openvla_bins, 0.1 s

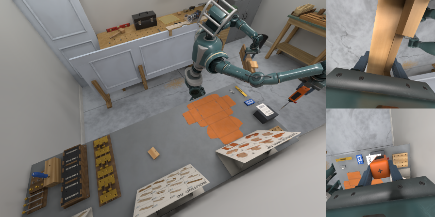R 902 -116 811, 26 48 84, 45 71 -54, 42. L 883 -516 1314, 11 56 82, -99 -5 16, 58. Base. Camera 1035, -8 -56 -82

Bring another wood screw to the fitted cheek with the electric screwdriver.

128 128 128 128 128 128 75 128 128 128 128 128 128 43 126 128 127
